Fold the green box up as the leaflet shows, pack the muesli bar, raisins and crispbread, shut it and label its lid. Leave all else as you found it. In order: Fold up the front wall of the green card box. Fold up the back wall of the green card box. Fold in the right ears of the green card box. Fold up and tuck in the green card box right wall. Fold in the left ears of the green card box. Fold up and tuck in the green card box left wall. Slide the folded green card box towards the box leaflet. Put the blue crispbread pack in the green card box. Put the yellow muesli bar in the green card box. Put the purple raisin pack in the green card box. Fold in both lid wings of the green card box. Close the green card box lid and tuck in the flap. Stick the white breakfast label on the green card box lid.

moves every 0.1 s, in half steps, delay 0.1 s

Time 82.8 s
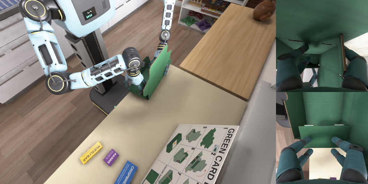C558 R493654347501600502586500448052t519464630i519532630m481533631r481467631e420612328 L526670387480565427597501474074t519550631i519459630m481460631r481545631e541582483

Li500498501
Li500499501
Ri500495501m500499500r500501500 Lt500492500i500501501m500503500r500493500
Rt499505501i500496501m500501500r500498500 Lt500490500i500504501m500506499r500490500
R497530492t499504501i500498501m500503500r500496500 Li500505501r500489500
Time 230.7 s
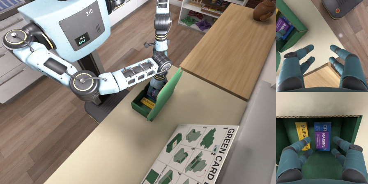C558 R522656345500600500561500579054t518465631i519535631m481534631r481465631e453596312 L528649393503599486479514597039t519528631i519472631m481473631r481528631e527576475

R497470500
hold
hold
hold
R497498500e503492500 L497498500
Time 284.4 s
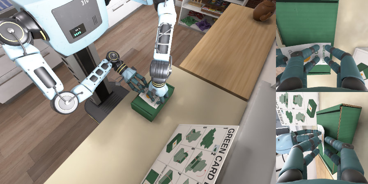C558 R503651343571545446464589528014t519485631i519515631m481514631r481485631e423620309 L521656331503600497579496439011t518514631i519486631m481486631r481514631e526569402

Lr500506501
R498500501
Li500493502
Lm500492502
hold
Lr500504502
hold
Li500492502
Li500492503m500491503
hold
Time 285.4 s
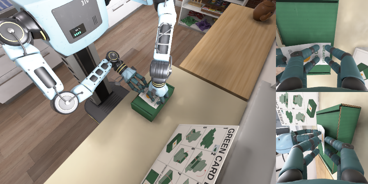C558 R503651344571545446464589528014t519485631i519515631m481514631r481485631e423620309 L521656331503600497579496439012t518514631i519486631m481486631r481515631e526569402

R502502499
Lt500504502r500504502
hold
hold
Li500492503m500491503
hold
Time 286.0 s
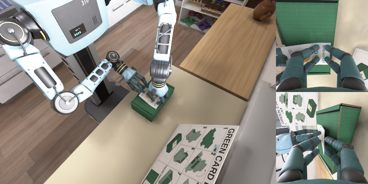C558 R503651344571545446464589528014t519485631i519515631m481514631r481485631e423620309 L521655331503600497579496439011t518514631i519486631m481486631r481515631e526569402

R494500505 Li500491503m500490503
R483500514 Lt501505501
R469498522504500505500t500495500i500505500m500506500r500495500
R456496525507500512500
R448494505510500515500t500495500i500505500m500506500r500494500 L498508504
R441494467509500511500i500503500 L498488504t500504501
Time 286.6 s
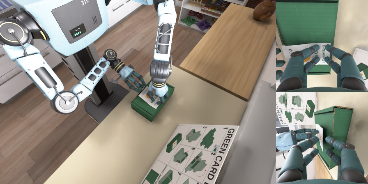C558 R497650347569550448460587530021t519481631i519519631m481519631r481482631e421622309 L521655331503600497579496439013t519515631i519486631m481486631r481515631e526569402

R437494433506500508500t500498500i500503500m500502500 L491478495
R430492415i500502500 L478478479t499499500r500501500
R428492409502502503500t500498500i500502500m500502500r500498500 L475492474t499497499i500503499m500503499r500497499
R427494407502502503500 L482510484t500496499i500507498m500507498e483508478
R432494411t500498500i500501500 L493524495m500508498r500497499e490512485
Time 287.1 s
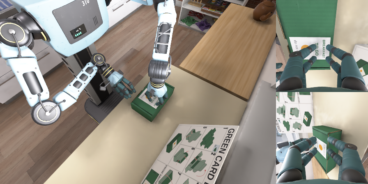C558 R482649331566556450456583534028t519478631i519522631m481522631r481478631e402614294 L518653328503600498579497439021t518516632i519479633m481479633r481517632e524569399

R440494420501500504500t500499500i500501500m500501500 L500530500i500505498m500505498
R457496442 L500526503m500503499
R477498467
R493502488500502500500 L501510502
L501490502m500502500r500498500
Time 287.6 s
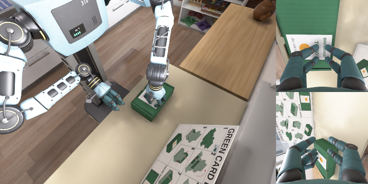C558 R472648318566557451454582535030t519477631i519523631m481523631r481477631e388604287 L518655328503600497579496439014t519515631i519485631m481484631r481516631e524570398

L492474509
L473462524
L454462539m500500499e513460523
L442474549m500499500
L443494545
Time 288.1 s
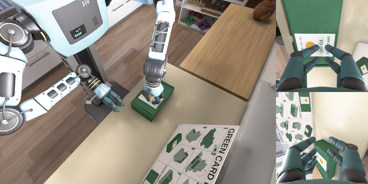C558 R472648317565557450455582535030t519477631i519523631m481523631r481477631e387604287 L513650331503600497579496439012t519514631i519486631m481486631r481514631e526564402

L456518535
L473532524
L486536514
L491534507
L497532505
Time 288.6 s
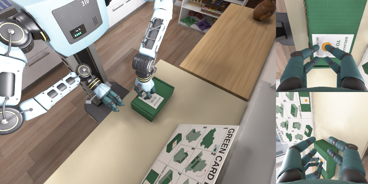C558 R472648317565557450455582535030t519477631i519523631m481523631r481477631e388604287 L505654337503600498579496439012t519514631i519486631m481485631r481514631e527565403

L498524504
Lr500501500
L500508503
L500488503i500499501e499490498
L506476511t499500501e505482509
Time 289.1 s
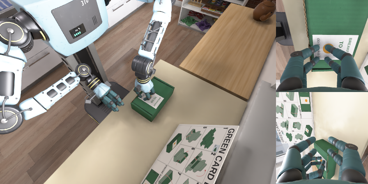C558 R472648318565557450455582535030t519477631i519523631m481523631r481477631e388604287 L505656337503600497579496439012t519515631i519486631m481486631r481514631e526566403

L517476525e514478527
L519490531
L513510523
L506522511t501500499
L502530503
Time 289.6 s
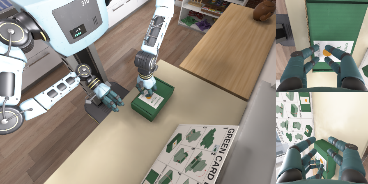C558 R472648318565557450455582535030t519477631i519523631m481523631r481477631e388604287 L508655342503600498579497439013t518515632i519485631m481485631r481515631e529564407

L498526501
hold
hold
Lt500498499i500503499m500503499r500497499
Li500504499m500504499r500495499
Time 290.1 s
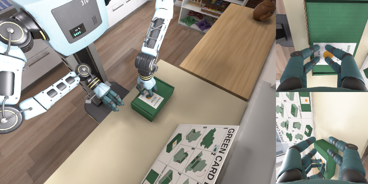C558 R472648318565557450455582535030t519477631i519523631m481523631r481477631e388604287 L508656342503600498579496439013t519515631i519486631m481486631r481515631e528565406

hold
L501506502t500498500
L501488502
L502466506
L504442512e506462521
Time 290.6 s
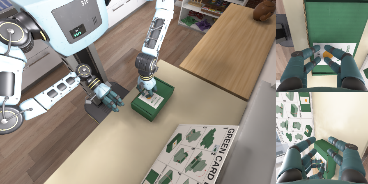C558 R472649317565557450455582535030t519477631i519523631m481523631r481477631e388604287 L508656341503600498579497439007t519513630i519489630m481490630r481512630e529564407

L512440534
L527456563501500502500t500502501i500498501m500497501r500502501
L544474588t500505501i500493501m500493501r500507501
L551482600t500506501i500492501m500492501r500508501
L555484605502500503500t500506500i500492501m500492501r500508501e520484604
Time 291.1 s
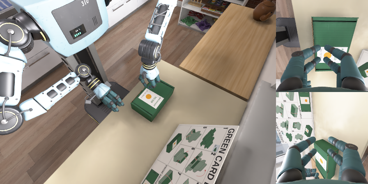C558 R472648317565557450455582535030t519477631i519523631m481523631r481477631e387604287 L514646353502600498579497439012t519515631i519486630m481486630r481514630e534557423

L553486606t500504500
L552484604t500504500i500495500m500495500r500504500
L550486606504500502500i500497500m500497500r500503500e502516618
L548486600t500503500i500497500m500497500r500503500e494522612
L545488589i500498500e488524604
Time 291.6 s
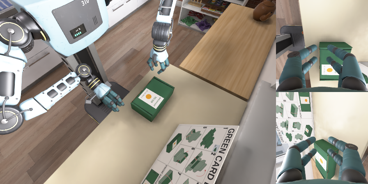C558 R472648318565557450455582535030t519477631i519523631m481523631r481477631e387604287 L524642374501600498579499439026t519521631i519479631m481479631r481521631e536556444

L533492568e487520577
L517496538503500500500
hold
L501500502
hold
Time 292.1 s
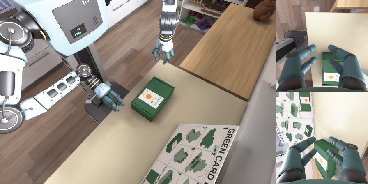C558 R472648318565557450455582535030t519477631i519523631m481523631r481477631e388604287 L531641387500600500579500439030t519523631i519477631m481477631r481523631e533560459

hold
R498498501
hold
hold
hold
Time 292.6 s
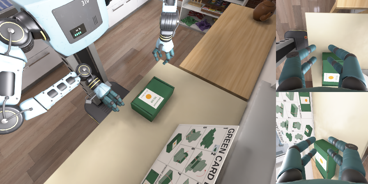C558 R472648318565557450455582535030t519477631i519523631m481523631r481477631e388604287 L531641387500600500579500439030t519523631i519477631m481477631r481523631e533560459

hold
hold
hold
hold
hold
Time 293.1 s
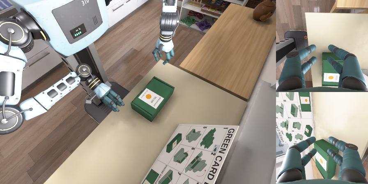C558 R472648317565557450455582535030t519477631i519523631m481523631r481477631e388604287 L531641387500600500579500439030t519523631i519477631m481477631r481523631e533560459

done
